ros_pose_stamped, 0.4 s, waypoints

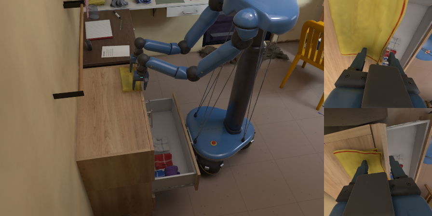R 627 -179 808, 16 0 -99, -99 0 -16, 64. L 628 9 809, 17 0 -99, -99 0 -17, 65. Base. Camera 755 1519 2124, -13 -70 -71, -98 18 1
right_pose: {position: {x: 0.6273, y: -0.1790, z: 0.8084}, orientation: {x: -0.705, y: 0.705, z: -0.058, w: 0.058}}
right_gripper: {position: 0.0638}
left_pose: {position: {x: 0.6282, y: 0.0087, z: 0.8086}, orientation: {x: -0.704, y: 0.705, z: -0.058, w: 0.059}}
left_gripper: {position: 0.0648}
base: {forward: 0.0000, left: 0.0000, turn_left: 0.000}

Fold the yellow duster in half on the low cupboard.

right_pose: {position: {x: 0.6214, y: -0.1794, z: 0.7972}, orientation: {x: -0.695, y: 0.695, z: -0.129, w: 0.130}}
right_gripper: {position: 0.0635}
left_pose: {position: {x: 0.6215, y: 0.0097, z: 0.7986}, orientation: {x: -0.694, y: 0.696, z: -0.129, w: 0.130}}
left_gripper: {position: 0.0643}
